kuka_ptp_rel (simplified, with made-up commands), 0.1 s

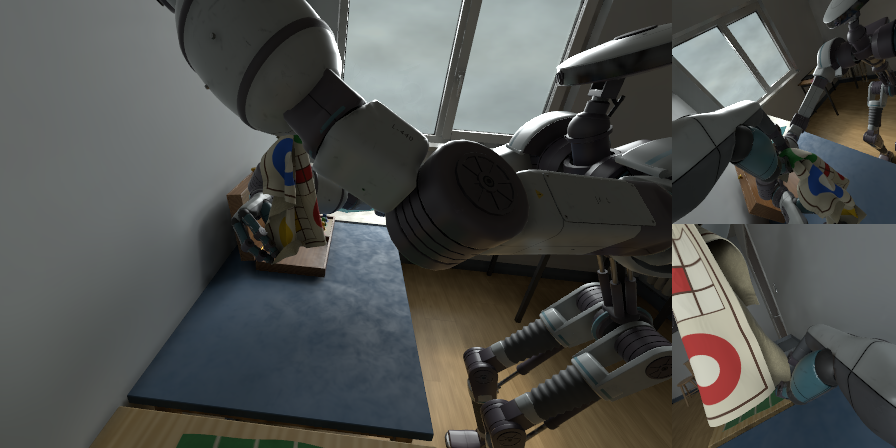R joints 88 14 -47 67 112 -69 -6, 783 158 1039, -60 60 -54, 58 78 22, 0, tips 21 45 154, 30 63 155, 6 62 155. L joints 121 26 -52 56 127 -114 -65, 767 140 1320, -14 -22 -97, 48 84 -26, 0, tips 21 -47 153, 30 -66 155, 6 -64 155. Torso joints 429. Base. Camera 626 728 1401, 4 -90 -44, -99 -8 7

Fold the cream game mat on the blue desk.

R: SET_thumb({thumb_x 0.9, thumb_y 6.4, thumb_z -1.7})
R: SET_index({index_x -0.7, index_y -4.7, index_z -1.8})
R: SET_middle({middle_x 0.0, middle_y -1.9, middle_z -0.6})
L: GRIP(0.5)
